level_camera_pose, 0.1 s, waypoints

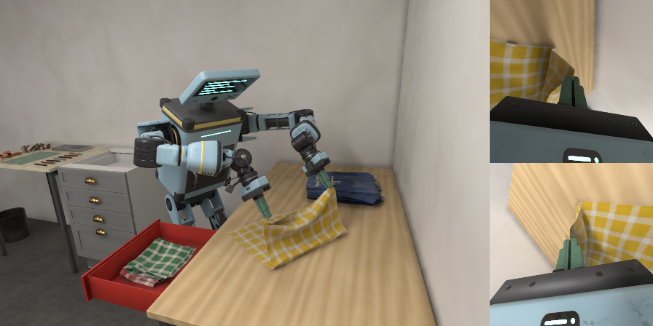R 51 468 936, 39 83 -40, -58 56 59, 2. L 306 442 1113, 39 73 -55, 42 -68 -60, 2. Base. Camera 1448, -1 29 96, 100 5 0
R513617484539583460442556559002 L576610528539573445542432440002 B500500500

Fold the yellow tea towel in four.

R511614484539579454449561561000 L576610528539573445542432440000
